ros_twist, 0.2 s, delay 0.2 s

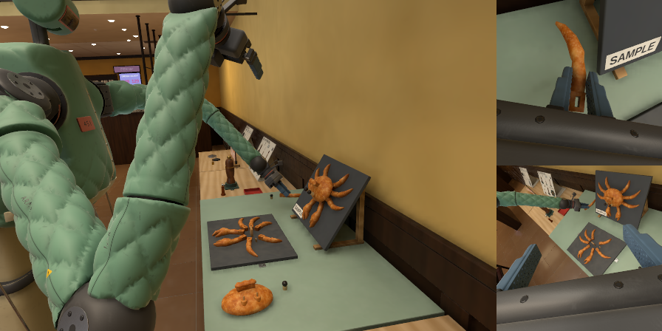R 584 -230 1521, 36 82 -45, 79 -52 -32, 110. L 854 469 948, 61 -35 -71, -50 -87 0, 20. Camera 527 -973 1469, 9 97 -24, 99 -11 -6

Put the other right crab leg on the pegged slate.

right_twist: {linear: {x: 0.002, y: 0.001, z: -0.001}, angular: {x: 0.00, y: 0.00, z: 0.00}}
right_gripper: {position: 0.110}
left_twist: {linear: {x: -0.168, y: -0.128, z: -0.001}, angular: {x: 0.00, y: -0.01, z: -0.59}}
left_gripper: {position: 0.017}
